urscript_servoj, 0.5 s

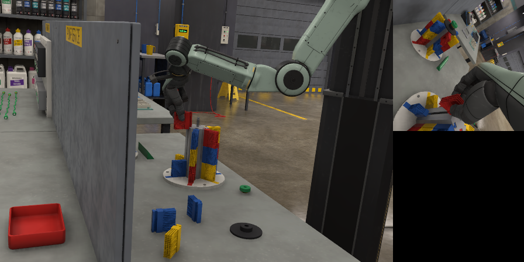R joints 59 21 85 -44 -100 48, 228 -515 236, -30 17 -94, -55 -83 2, 14, tips 19 39 148, 30 72 150, 8 72 150, -14 51 67. Torso joints 835. Base. Camera 1351 322 510, -81 -55 -23, -57 82 7
servoj([1.0231, 0.3592, 1.4772, -0.7601, -1.7510, 0.8395])
rq_move(225)
set_thumb([0.019, 0.039, 0.148])
set_index([0.030, 0.072, 0.150])
set_middle([0.008, 0.072, 0.150])
set_ring([-0.014, 0.051, 0.067])
set_torso([0.835])
set_base([0.000, 0.000, 0.0000])

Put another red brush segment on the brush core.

servoj([1.0244, 0.3545, 1.4443, -0.7549, -1.7225, 0.8661])
rq_move(255)
set_thumb([0.021, 0.058, 0.143])
set_index([0.029, 0.062, 0.147])
set_middle([0.007, 0.064, 0.146])
set_base([0.000, 0.000, -0.0002])
